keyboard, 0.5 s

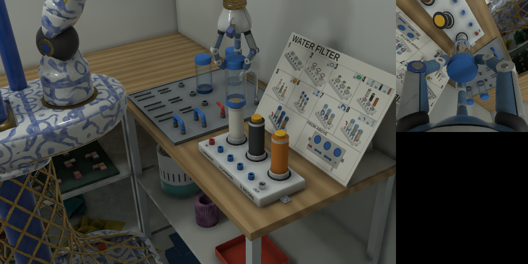R 70 505 1175, -1 100 1, -76 -1 65, 53, tips 0 -34 146, 30 17 146, -30 18 146. Base. Camera 782, -3 52 85, 100 6 0

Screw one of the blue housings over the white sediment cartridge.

> a1 f65 x15
